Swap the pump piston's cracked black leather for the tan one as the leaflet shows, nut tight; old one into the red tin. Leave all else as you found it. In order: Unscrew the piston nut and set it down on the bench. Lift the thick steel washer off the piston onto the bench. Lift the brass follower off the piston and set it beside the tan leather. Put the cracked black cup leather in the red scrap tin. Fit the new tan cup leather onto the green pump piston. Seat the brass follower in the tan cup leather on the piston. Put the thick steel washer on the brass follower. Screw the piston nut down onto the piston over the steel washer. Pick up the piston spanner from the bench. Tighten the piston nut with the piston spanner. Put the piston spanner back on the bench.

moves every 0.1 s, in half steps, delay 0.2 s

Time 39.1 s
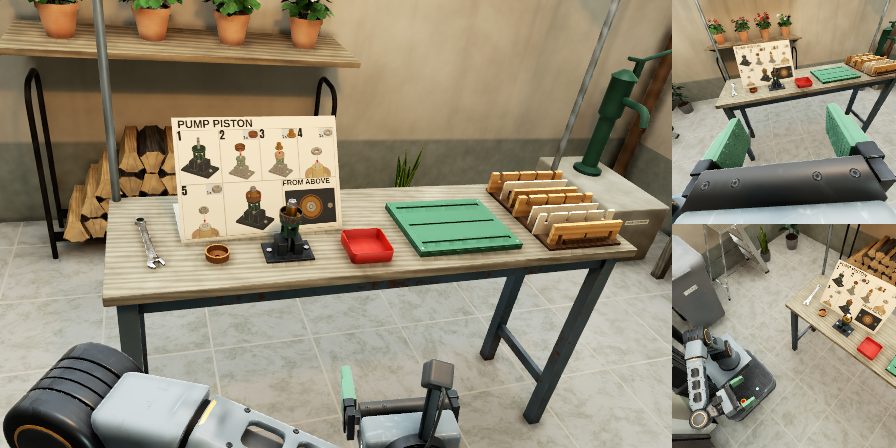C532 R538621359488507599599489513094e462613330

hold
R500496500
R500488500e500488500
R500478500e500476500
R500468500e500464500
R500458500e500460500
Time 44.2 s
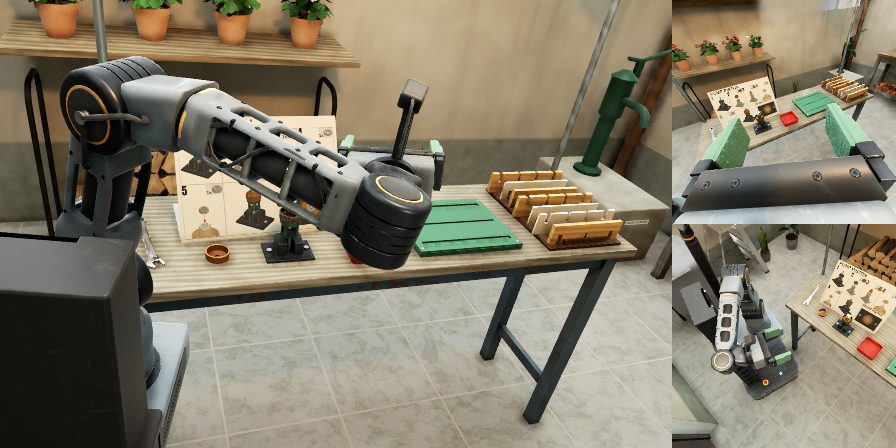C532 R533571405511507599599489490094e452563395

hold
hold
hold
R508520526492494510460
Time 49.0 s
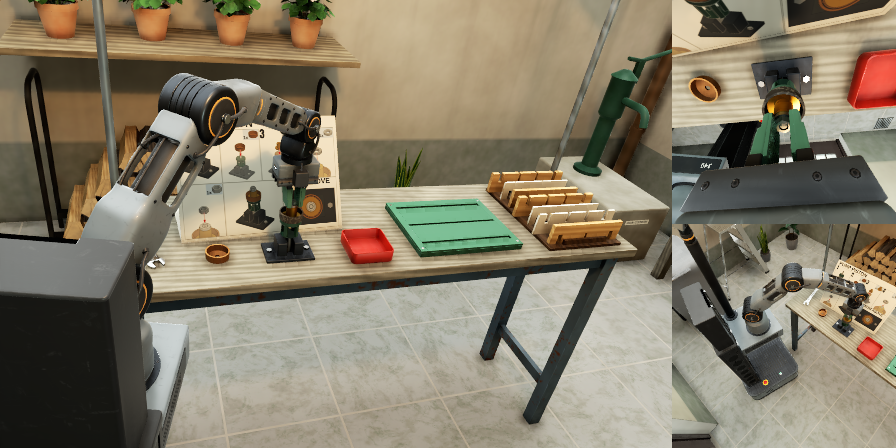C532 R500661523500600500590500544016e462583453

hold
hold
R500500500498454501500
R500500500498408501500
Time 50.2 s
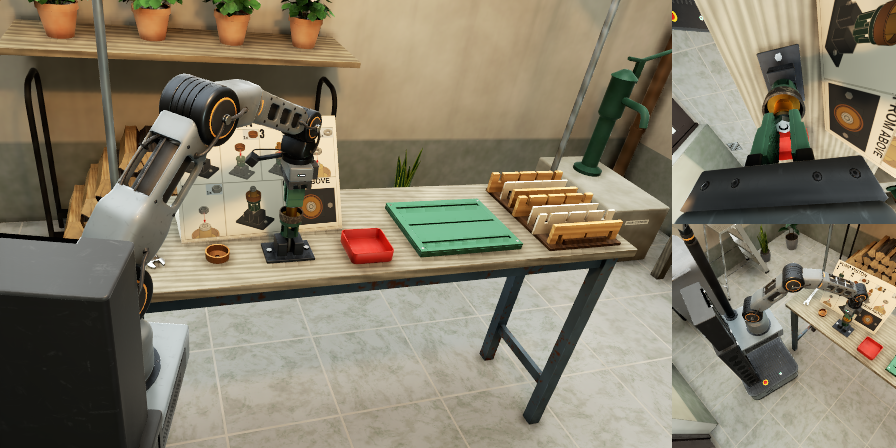C532 R500661524500600500452500588016e462584453

R498500494497386499500
R498500494497386499500
R501500494497388499500
R501500494497388499500
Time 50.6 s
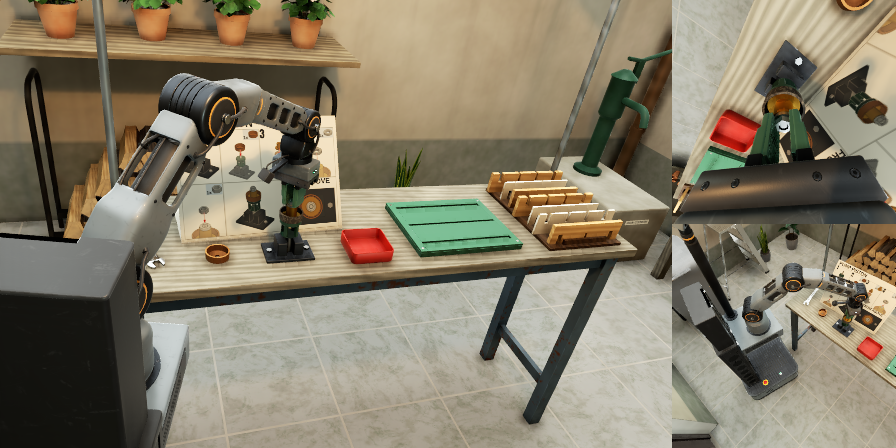C532 R500661524500600501403500523016e462584453

R501500494497386499500
R503500493497386499500
R503500493499386498500
R504500495499386498500
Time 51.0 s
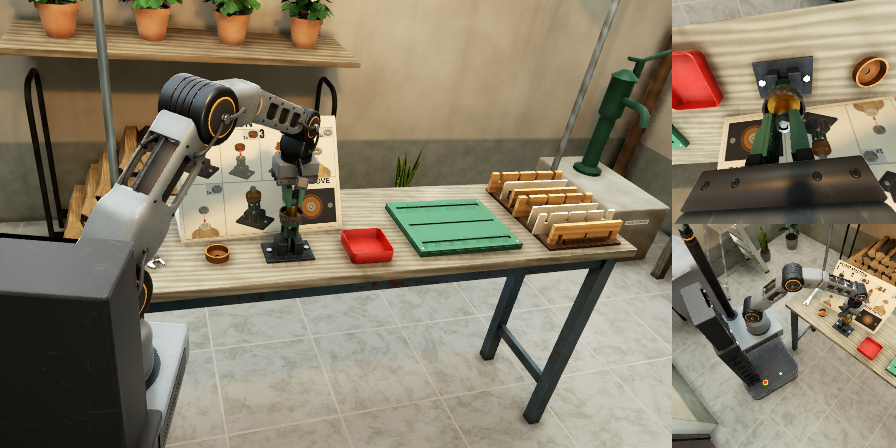C532 R500661524500600501417500444016e462584453

R504500495499388498500
R505500497499388498500
R505500497499386498500
R505500497499386498500
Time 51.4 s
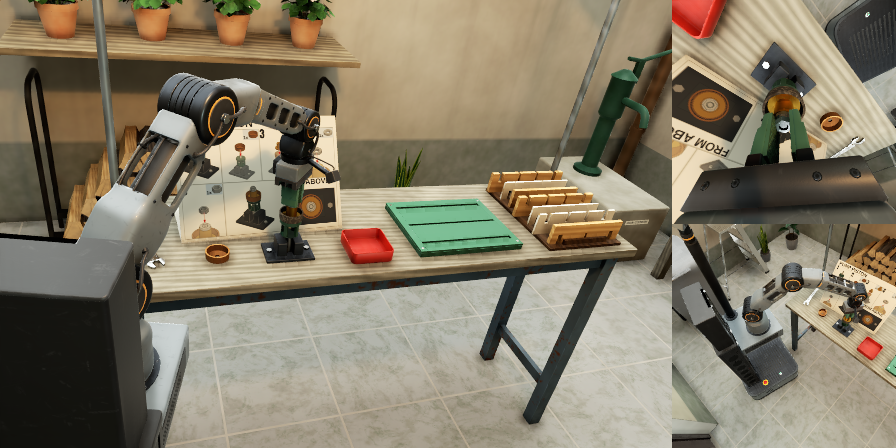C532 R500661524500600501486501401016e462583453

R506500498499388498500
R504500499499394498510
R504500499499432498509
hold
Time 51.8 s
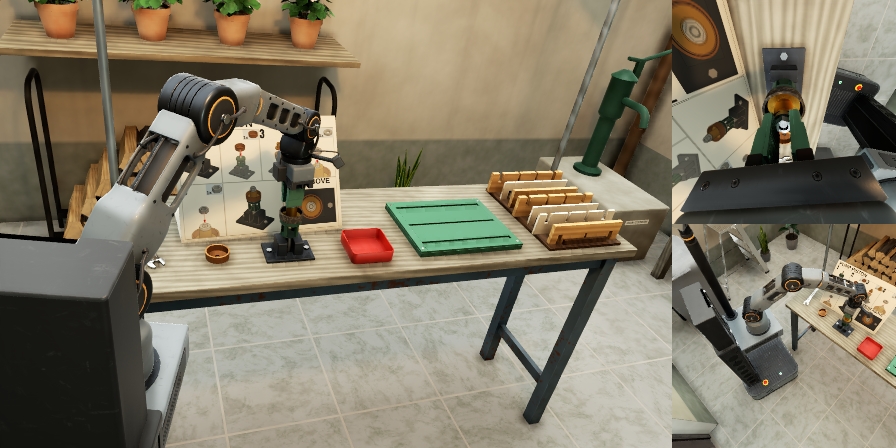C532 R500661523499600500563501422016e462584453

hold
R503500501500500500500
hold
hold
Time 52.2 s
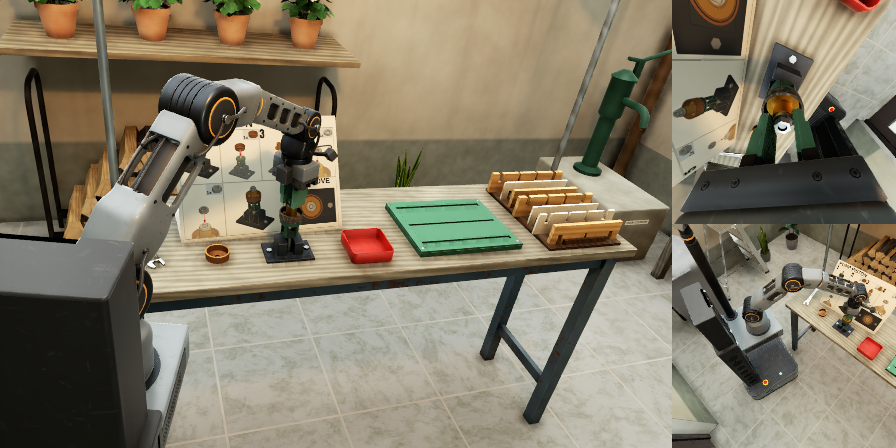C532 R500661523500600500577500437025e462584453

hold
R498500501502546499500
R498500501502592499500
R500498500500612500500
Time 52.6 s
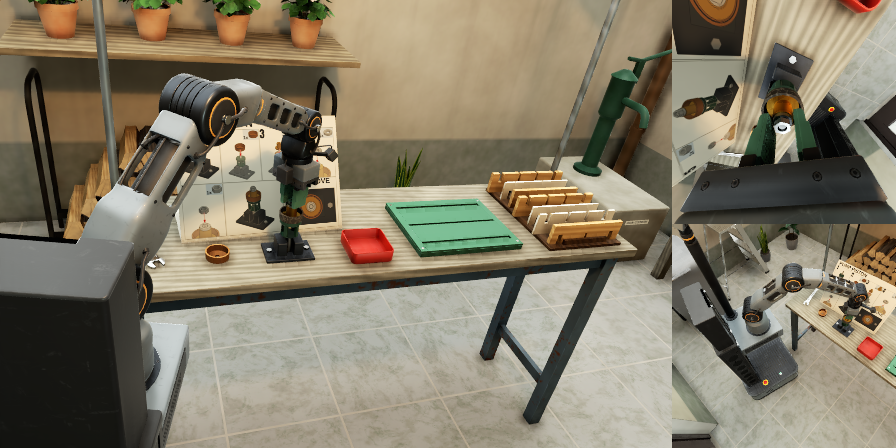C532 R500661523500600500569500428025e462584453

R500498500500612500500
R500500500500612500500
R500500500500612500500
R502500499500614500500
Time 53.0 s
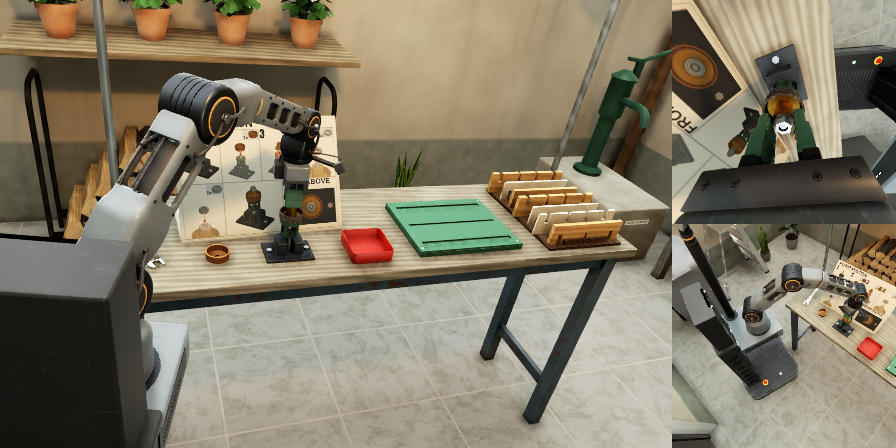C532 R500661523500600500495500400025e462583453

R502500499500614500500
R500500500500612500500
R500500500500612500500
R500500500500612500500
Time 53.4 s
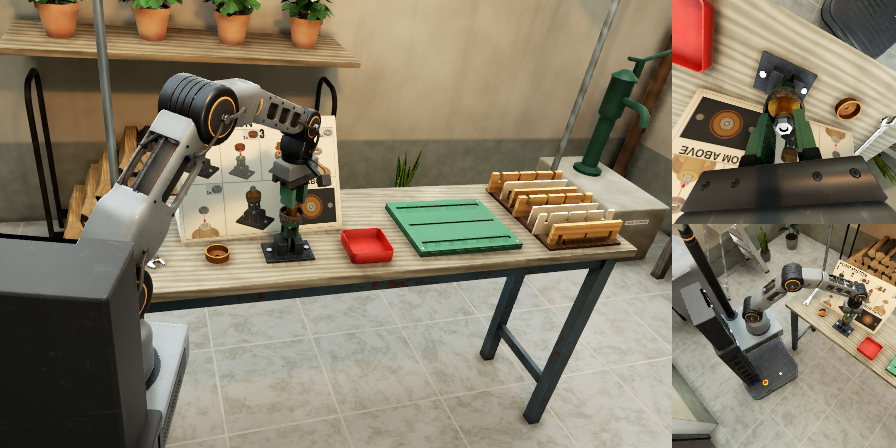C532 R500661523500600500423500436025e462583453

R500498500500612500500
R500500500500612500500
R498500501500612500500
R500500500500612500500
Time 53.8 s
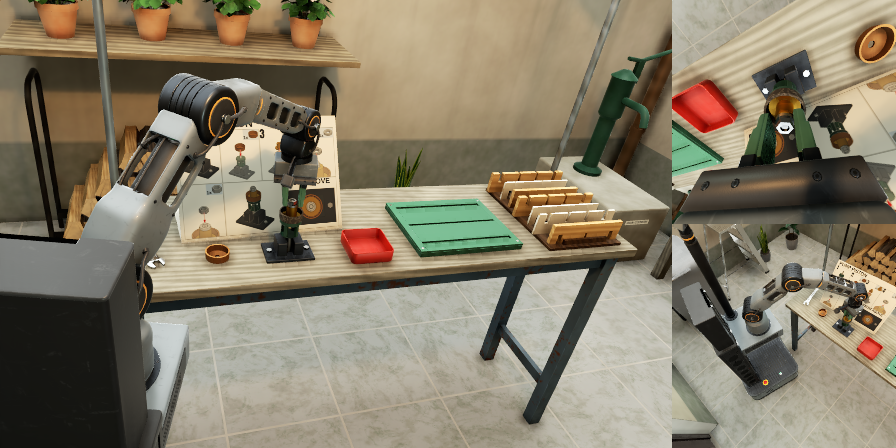C532 R500661523500600500401500513025e462584453

R500500500502612499500
R500500500502614499500
R500498500501614502500
R500498500501612502500
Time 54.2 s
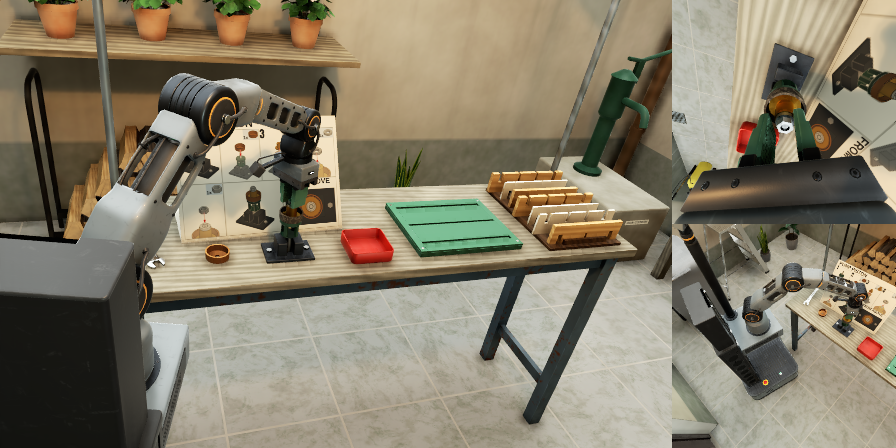C532 R500661523501600500443501582025e462584453

R500500500500604500486
R498500501500572500500
R500500500500536500500
R500500500500512500500
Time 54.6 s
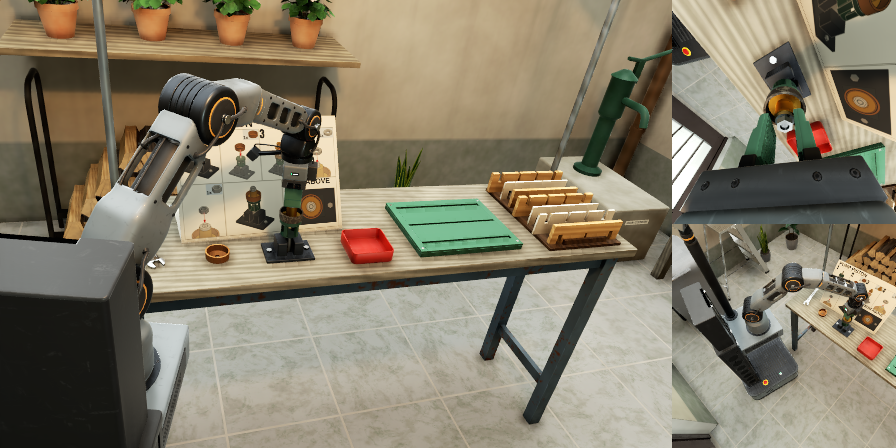C532 R500661523500600500506500600025e462584453

R502500499500496500500
R500500500500454500500
R500500500500412500493
R500500500500390500500
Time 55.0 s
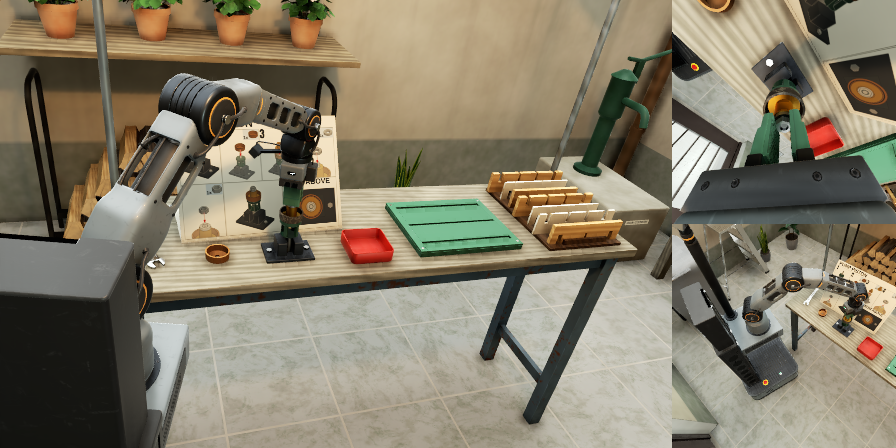C532 R500661524500600500503500600017e462584453

R502500499500386500500
R502500499500386500500
R502500499500386500500
R502500499500386500500
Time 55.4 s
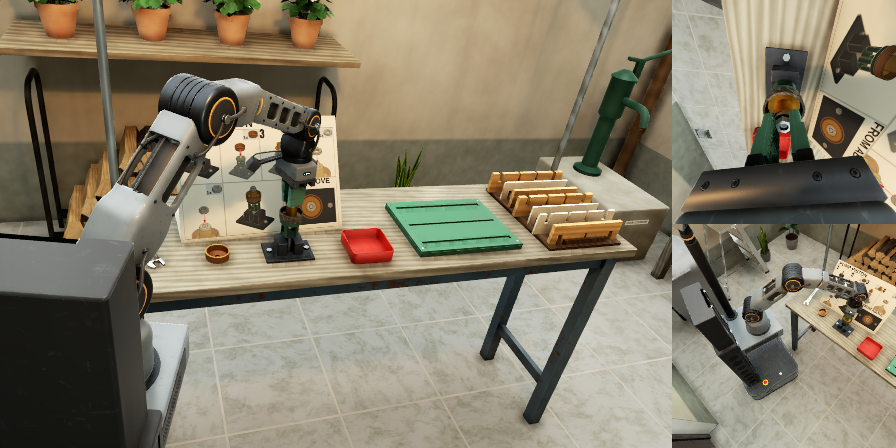C532 R500661524500600500429500570016e462584453

R502500499500386500500
R502500499499386498500
R502500499499386498500
R502500499500386500500
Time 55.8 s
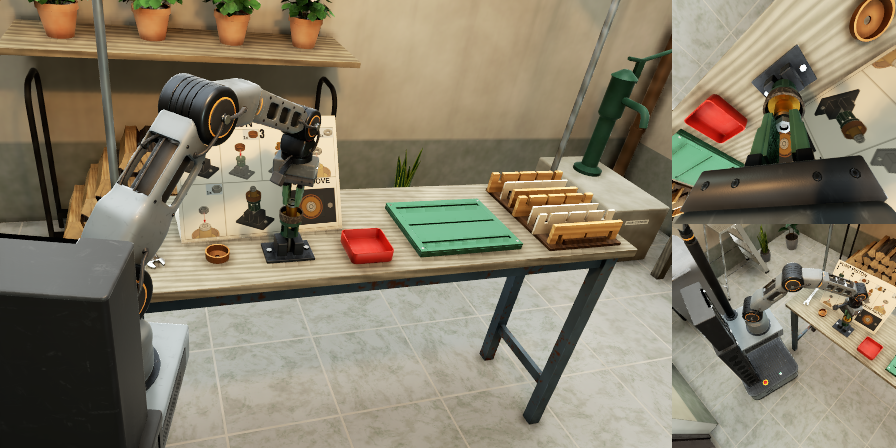C532 R500661524500600500400500504016e462584453

R502500499500386500500
R502500499500386500500
R502500499500386500500
R502500499500386500500
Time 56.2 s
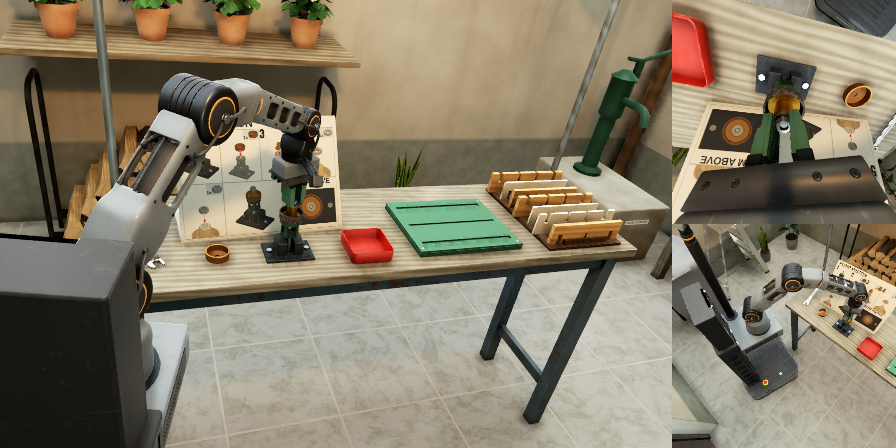C532 R500661524500600500430500429016e462584453

R502500499500386500500
R502500499500386500500
R502500499500386500500
R502500499500386500500
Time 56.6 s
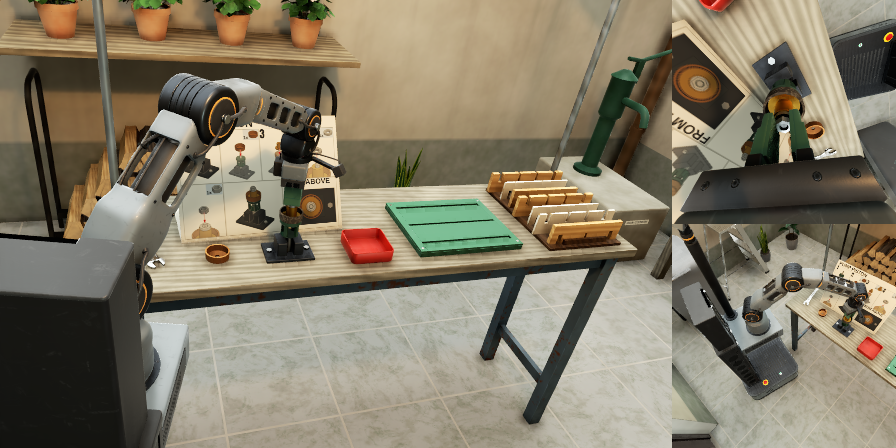C532 R500660524499600500516500401016e462584453

R502500499500394500510
R502500499502432499509
hold
R502500499500496500500
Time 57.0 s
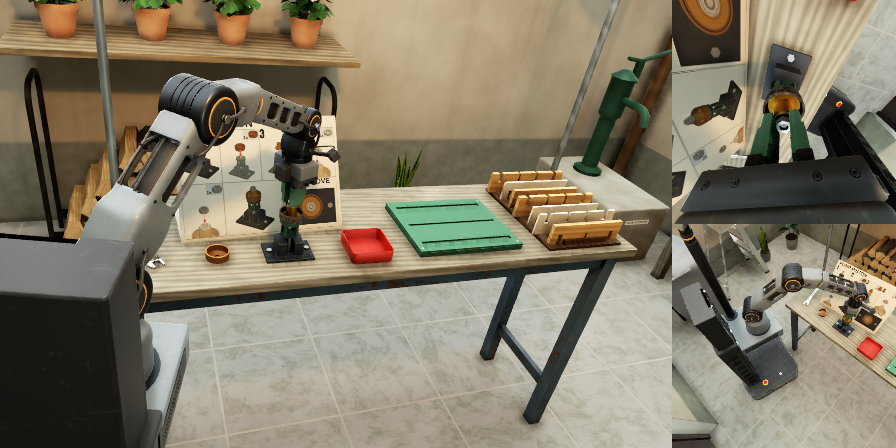C532 R500660524499600500574500433016e462584453

hold
hold
hold
hold
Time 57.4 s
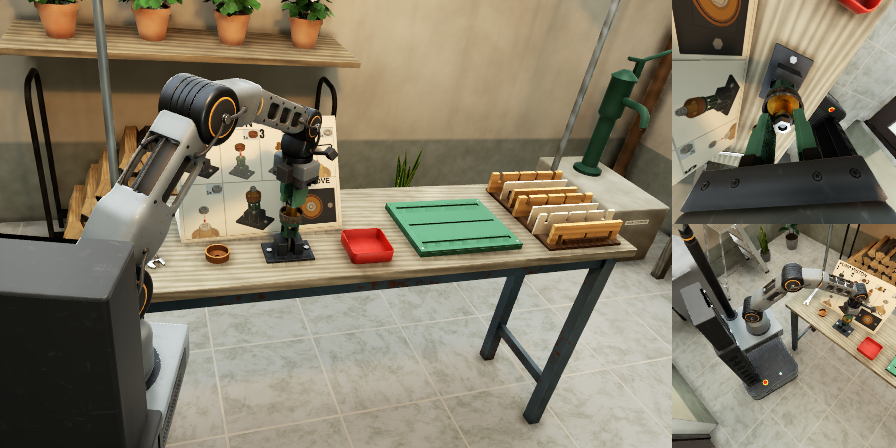C532 R500660523500600500578501437025e462583453

hold
R498500501
hold
R498500501
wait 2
R500500500500546500500
R500500500500592500500
R500500500500612500500
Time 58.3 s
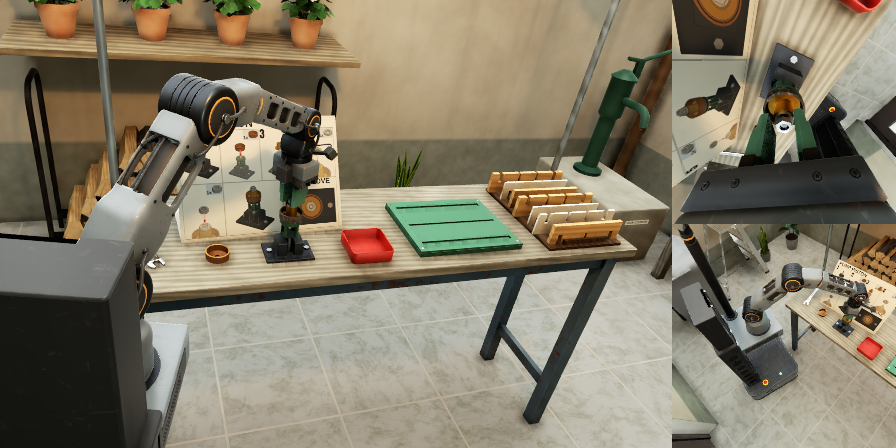C532 R500660524500600500575501434025e462583453

R500500500500612500500
R500500500500612500500
R500500500500612500500
R500498500500612500500
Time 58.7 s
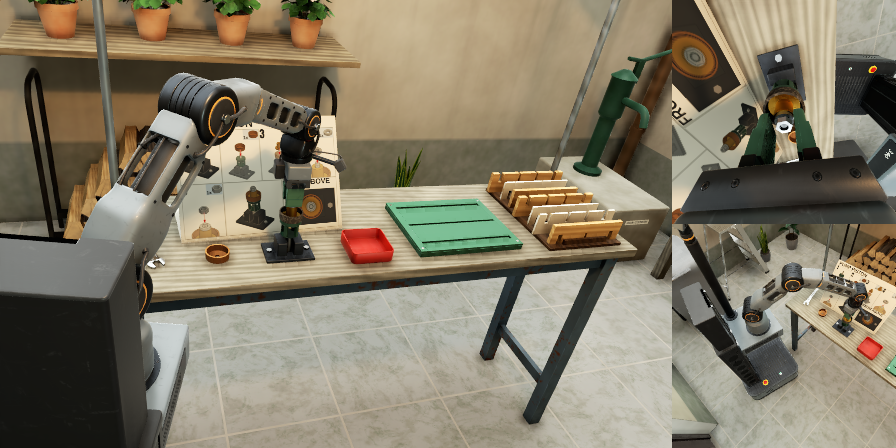C532 R500661524500600500505500400025e462583453

R500498500500612500500
R500500500500614500500
R500500500500614500500
R500500500500612500500
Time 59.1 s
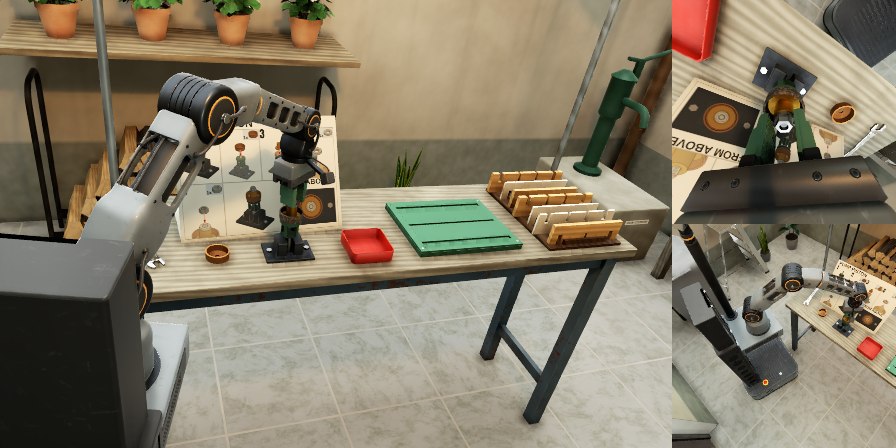C532 R500660524500600500430500429025e462583453

R500500500500612500500
R500500500500612500500
R500500500500612500500
R500500500500612500500
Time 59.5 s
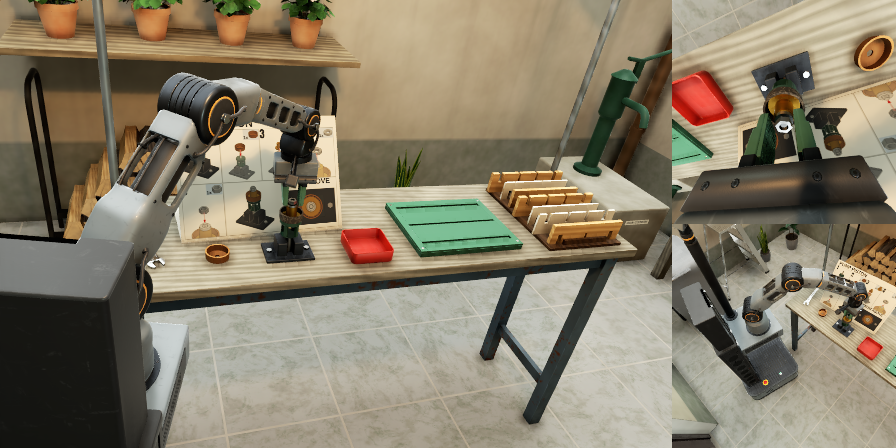C532 R500660524500600500400500504025e462583453

R500500500500612500500
R500500500501612502500
R500500500503612501500
R500500500500612500500
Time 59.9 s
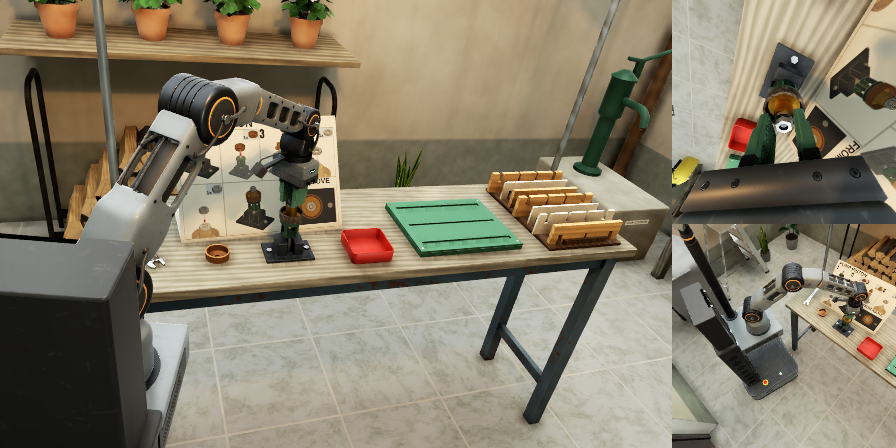C532 R500660524500600499435501576025e462584453

R500500500500606500486
R500500500500572500500
R500500500500536500500
R500500500500514500500
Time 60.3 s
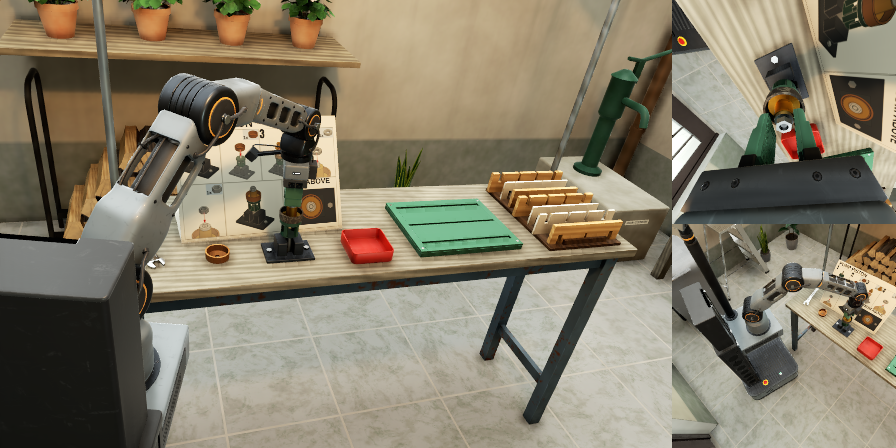C532 R500660524500600500506500600025e462584453

R500500500500498500500
R500500500500454500500
R500500500500410500500
R500500500500390500493
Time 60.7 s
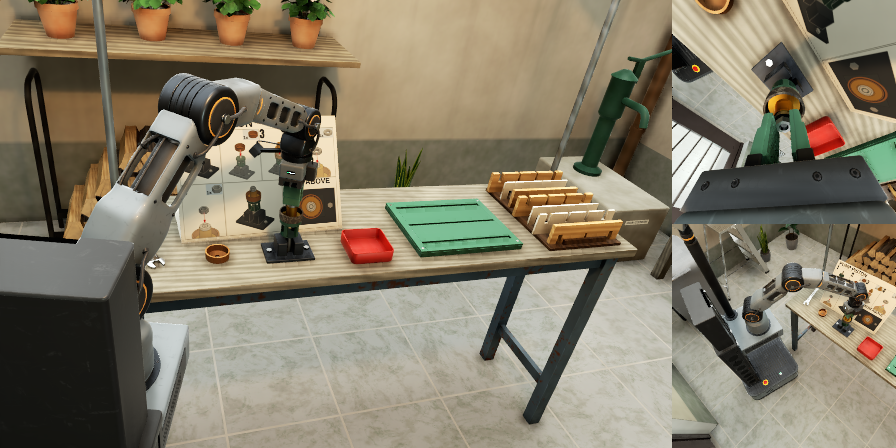C532 R500660524500600500515500599017e462584453

R500500500500386500500
R500500500500386500500
R500500500500386500500
R500500500500386500500
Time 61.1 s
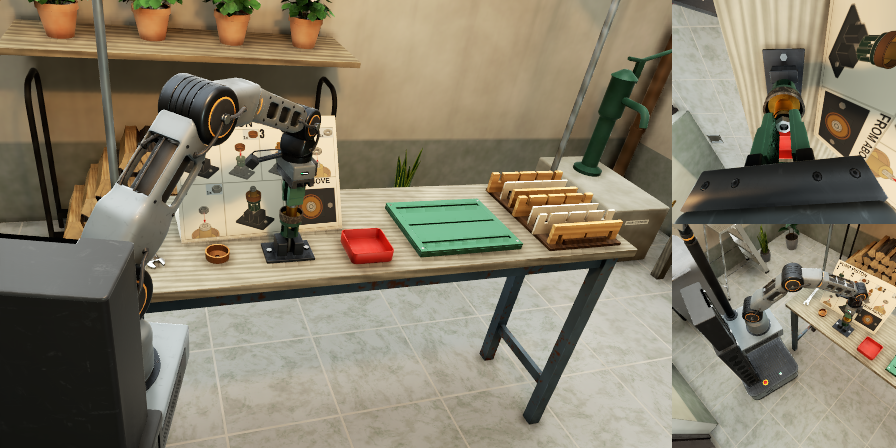C532 R500660524500600500445500583016e462584453

R500500500500386500500
R500500500499386498500
R500500500499386498500
R500500500500386500500
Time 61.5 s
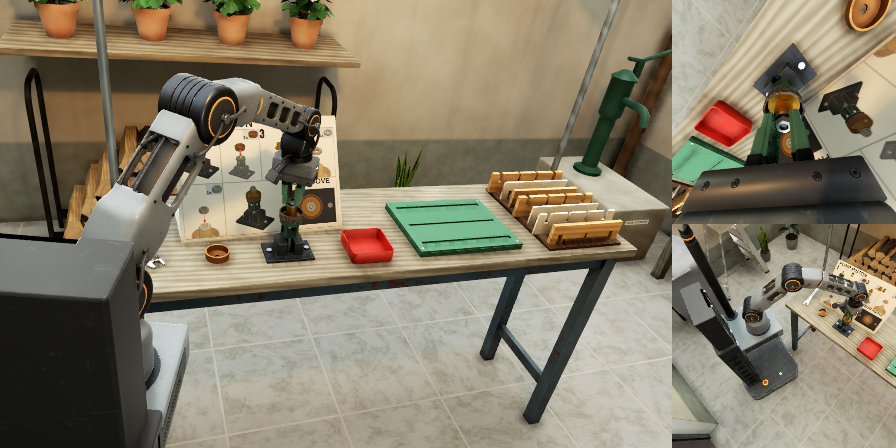C532 R500660524500600500401500515016e462583453

R500500500500386500500
R500500500500386500500
R500500500500386500500
R500500500500386500500
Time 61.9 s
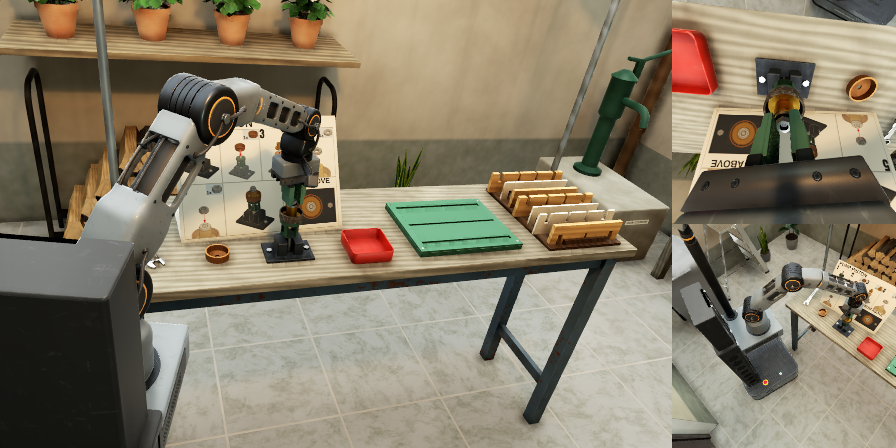C532 R500660524500600500423500437016e462583453

R500500500500386500500
R500500500500386500500
R500500500500386500500
R500500500500386500500
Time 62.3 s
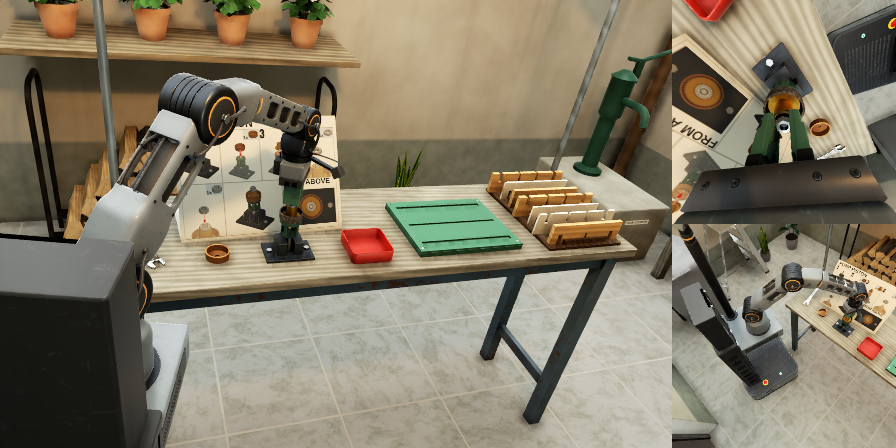C532 R500660524500600500506500400016e462583453

R500500500500394500510
R500500500500432500509
R500500500500474500500
hold
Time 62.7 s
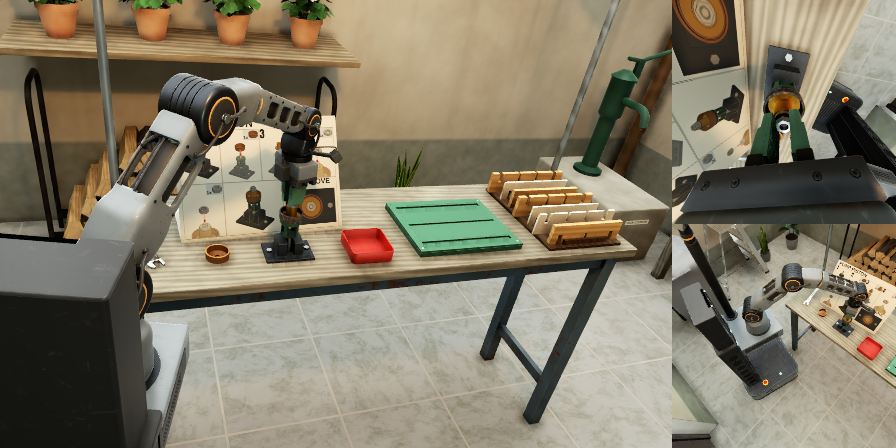C532 R500660524500600500574500433016e462583453

hold
hold
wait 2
R500500500500546500500
R500500500500592500500
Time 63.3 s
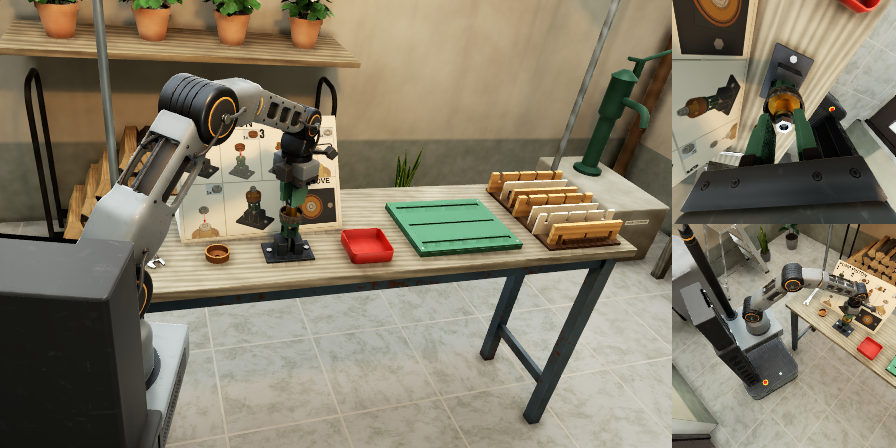C532 R500660524500600500577500437025e462584453

R500500500500610500500
R500500500500612500500
R500500500500612500500
R500500500500612500500
